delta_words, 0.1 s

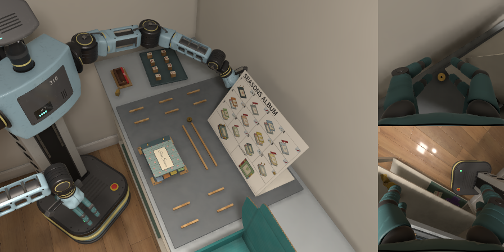R -354 1048 435, 0 100 1, -85 -1 53, 112, tips 19 -79 124, 19 78 124, -19 79 124, -19 -78 124. L 288 1026 997, 63 77 -10, -16 0 -99, 34, tips 19 25 131, 19 -25 131, -19 -25 131, -19 24 131. Base. Camera 1132, 3 79 61, 100 -4 0

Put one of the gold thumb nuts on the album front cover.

R right 0 tipaway 0t500500500i500500500m500500500r500500500 L right 3 down 2 near 4 tipaway 0 close 1t500500500i500500500m500500500r500500500 B500500500
